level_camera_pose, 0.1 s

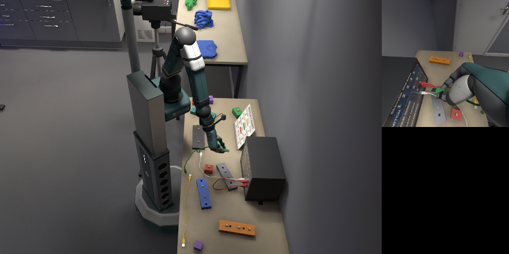R 189 1152 934, 63 77 11, -26 34 -90, 1, tips 16 36 124, 16 58 125, 6 45 63. Base. Camera 1423, 1 73 69, 100 -2 0
R547788483563577511474534410001t500500500i500500500m500500500 B500500500

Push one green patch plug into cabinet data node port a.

R553799480567574504482521404000t505529487i506470484
